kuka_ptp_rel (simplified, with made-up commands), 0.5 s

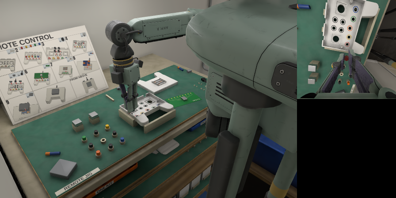R joints 47 113 -73 126 -56 92 150, 531 129 99, -10 -3 -99, -92 -37 10, 11. Torso joints 582. Base. Camera -83 432 551, 72 -44 -53, -53 -85 -1

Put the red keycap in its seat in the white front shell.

PTP_REL {A1 4.74, A2 -1.40, A3 -2.99, A4 0.92, A5 -1.11, A6 -1.47, A7 6.01}
GRIP(8.3)
